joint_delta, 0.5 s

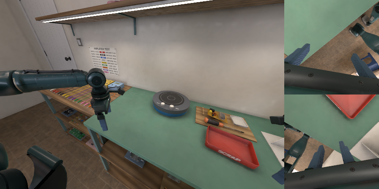R joints 121 72 -116 122 -80 89 8, 366 -310 150, -1 -1 -100, 64 -77 0, 40. L joints 131 70 -127 122 102 -85 -13, 368 311 151, 0 0 -100, -87 -50 0, 110. Torso joints 336. Base. Camera 114 32 487, 80 30 -51, 35 -94 0

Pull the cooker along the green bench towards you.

R457404505441428426466478 L412414556439433569491462 T501 B500500500
